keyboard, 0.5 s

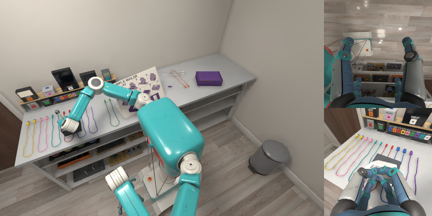R -665 809 637, -66 53 54, 74 60 31, 0, tips 0 -6 122, 6 0 121, 0 6 122, -5 0 121. L -166 807 196, 1 100 0, -30 0 -96, 126, tips 0 73 123, 73 0 123, 0 -73 124, -73 0 123. Base. Camera 973, 0 73 69, 100 0 0

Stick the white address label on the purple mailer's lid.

R> a1 r6 w1
